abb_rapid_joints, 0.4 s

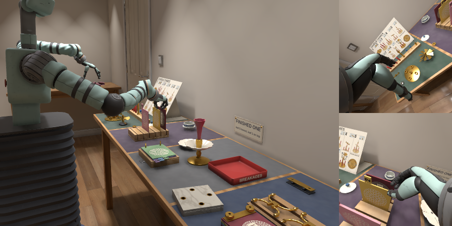R joints 52 36 -42 85 54 -56 83, 627 -84 976, 16 56 -81, 99 -13 10, 12, tips 13 27 104, 18 51 105, 4 52 105. L joints -67 100 72 123 100 -61 51, 378 414 1104, 0 0 -100, -100 0 0, 81, tips 13 10 103, 18 -89 104, 3 -90 105. Torso joints 296. Base. Camera -22 -1409 1289, 46 86 -23, 88 -47 0
T_ROB_R: MoveAbsJ [52.1,36.5,-41.7,85.3,54.2,-56.1,83.3], vmax, fine, tool0;
T_ROB_R: g_MoveTo 12.1;
T_ROB_R: Set_thumb [12.9,27.0,104.2];
T_ROB_R: Set_index [18.1,51.5,104.9];
T_ROB_R: Set_middle [3.7,51.9,104.7];
T_ROB_L: MoveAbsJ [-67.1,99.6,72.0,123.3,99.8,-60.8,50.9], vmax, fine, tool0;
T_ROB_L: g_MoveTo 80.6;
T_ROB_L: Set_thumb [12.7,10.4,103.3];
T_ROB_L: Set_index [17.8,-89.1,104.3];
T_ROB_L: Set_middle [3.4,-89.5,105.2];
Set_torso [296.4];
Set_base [0.0,0.0,0.0];

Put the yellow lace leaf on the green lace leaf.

T_ROB_R: MoveAbsJ [51.0,34.1,-42.4,83.0,50.3,-53.7,82.9], vmax, fine, tool0;
T_ROB_R: Set_thumb [13.0,27.3,104.1];
T_ROB_R: Set_index [18.0,51.0,105.0];
T_ROB_R: Set_middle [3.8,51.9,104.6];
Set_base [0.0,0.1,0.0];
